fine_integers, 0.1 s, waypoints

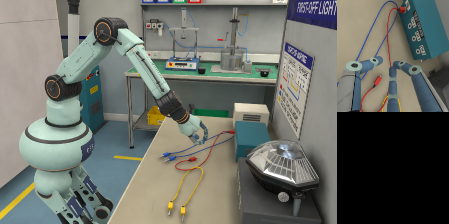R 606 -83 87, 51 40 -76, 68 -73 8, 18, tips 0 -34 146, 7 4 147, -7 4 147. Base. Camera 599 -1148 608, -12 93 -35, 99 13 0
60612,-8258,8741,-25745,-10625,-9844,1782,0,-3379,14626,723,436,14709,-748,405,14685,0,0,0

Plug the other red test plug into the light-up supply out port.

58426,-13115,6882,-23905,-12658,-8783,1775,0,-3517,14576,648,431,14673,-731,423,14645,26,-63,0
